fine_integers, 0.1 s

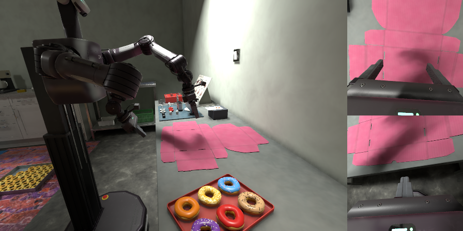R 324 -59 78, 55 18 -82, 6 -98 -18, 0. L 612 37 147, 24 0 -97, 0 -100 0, 110. Base. Camera 470 -850 431, 2 95 -31, 100 -4 -6
32419,-5856,7778,-28274,-31,-8520,0,61191,3670,14688,-31183,-19,-3813,11000,0,0,0

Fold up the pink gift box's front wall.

32395,-5903,6549,-28262,-24,-8534,46,61179,3747,13403,-31176,-16,-3828,11000,-9,-9,2
